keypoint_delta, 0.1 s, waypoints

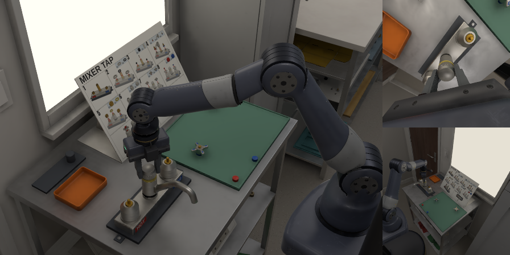R -107 932 899, 0 100 0, 91 0 41, 39. Base. Camera 1917, 1 65 76, 100 -1 0

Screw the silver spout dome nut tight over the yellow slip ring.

R500500500516500546483500453 B501500500
